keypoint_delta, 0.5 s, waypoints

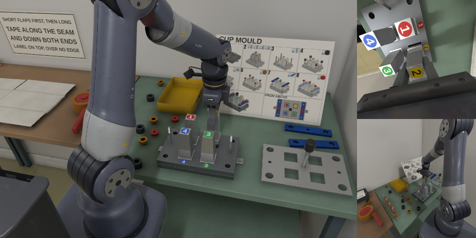R 81 543 710, 0 100 0, 26 0 96, 34. Base. Camera 681, -3 61 80, 100 5 0

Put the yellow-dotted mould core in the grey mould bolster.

R499524500509499534491499467
